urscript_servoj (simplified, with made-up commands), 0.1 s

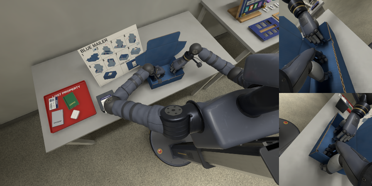R joints 40 22 -49 97 63 -87 -43, 461 -43 31, 2 -17 -98, -9 98 -17, 35, tips 15 24 124, 21 74 125, 4 74 125, -12 71 122, -28 71 109. L joints 47 49 -70 109 70 -50 -18, 454 111 18, 0 0 -100, -35 94 -1, 38, tips 15 -20 125, 21 -73 126, 4 -73 125, -13 -74 121, -27 -76 109. Torso joints 677. Base. Camera 21 371 880, 37 -9 -92, -25 -97 -1
right: servoj([0.6933, 0.3839, -0.8536, 1.6898, 1.1002, -1.5133, -0.7477])
right: rq_move(163)
right: set_thumb([0.015, 0.024, 0.124])
right: set_index([0.021, 0.074, 0.125])
right: set_middle([0.004, 0.074, 0.125])
right: set_ring([-0.012, 0.071, 0.122])
right: set_little([-0.028, 0.071, 0.109])
left: servoj([0.8186, 0.8468, -1.2137, 1.8944, 1.2291, -0.8734, -0.3060])
left: rq_move(153)
left: set_thumb([0.015, -0.020, 0.125])
left: set_index([0.021, -0.073, 0.126])
left: set_middle([0.004, -0.073, 0.125])
left: set_ring([-0.013, -0.074, 0.121])
left: set_little([-0.027, -0.076, 0.109])
set_torso([0.677])
set_base([0.000, 0.000, 0.0000])

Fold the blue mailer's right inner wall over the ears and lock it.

right: servoj([0.6855, 0.3923, -0.8516, 1.6796, 1.1028, -1.5056, -0.7640])
right: rq_move(171)
right: set_thumb([0.015, 0.028, 0.124])
right: set_middle([0.004, 0.075, 0.125])
right: set_ring([-0.012, 0.073, 0.122])
right: set_little([-0.028, 0.066, 0.109])
left: servoj([0.8144, 0.8439, -1.2166, 1.8862, 1.2297, -0.8691, -0.3127])
left: rq_move(159)
left: set_thumb([0.015, -0.022, 0.124])
left: set_index([0.021, -0.074, 0.126])
set_base([0.000, 0.000, -0.0002])
